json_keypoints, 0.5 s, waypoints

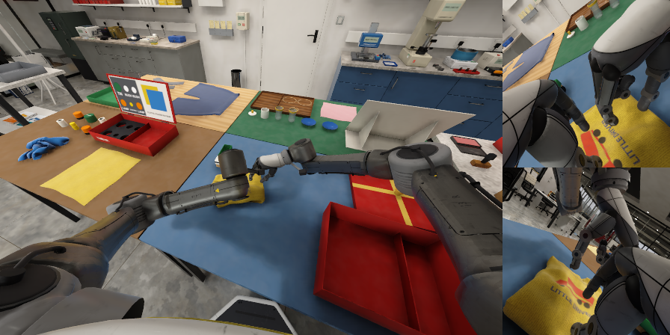R 608 58 59, -11 41 -90, -23 87 43, 22, tips 14 24 134, 17 78 135, 6 47 80, -10 43 71. L 580 123 81, 1 1 -100, -98 -18 -1, 22, tips 14 -24 134, 16 -78 135, 6 -46 80, -11 -43 71. Base. Head 9 46. Camera 137 12 626, 69 10 -72, 15 -99 0
{"right": {"points": [621.9, 8.2, 167.6, 613.1, 39.6, 50.2, 603.4, 76.2, 68.3], "thumb": [14.3, 24.1, 133.8], "index": [16.6, 77.5, 135.3], "middle": [6.5, 47.1, 80.4], "ring": [-10.5, 43.0, 71.1]}, "left": {"points": [579.4, 121.4, 200.5, 559.5, 119.3, 80.4, 601.0, 126.8, 80.8], "thumb": [14.1, -23.6, 134.3], "index": [16.3, -77.5, 135.3], "middle": [6.5, -46.5, 79.8], "ring": [-10.6, -43.2, 71.2]}, "base": [0.0, 0.0, 0.000], "head": [0.149, 0.799]}

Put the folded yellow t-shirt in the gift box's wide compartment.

{"right": {"points": [643.3, 16.7, 196.7, 648.1, 30.8, 75.8, 637.7, 69.9, 87.2], "thumb": [14.8, 23.9, 133.6], "middle": [6.3, 47.0, 80.8], "ring": [-10.5, 43.0, 71.2]}, "left": {"points": [548.5, 89.1, 217.2, 532.9, 106.6, 97.7, 572.2, 91.6, 97.8], "thumb": [13.7, -23.7, 134.3], "index": [16.1, -77.4, 135.3], "middle": [6.2, -46.8, 80.4], "ring": [-10.6, -43.2, 71.0]}, "base": [0.2, -0.1, 0.000], "head": [0.148, 0.799]}
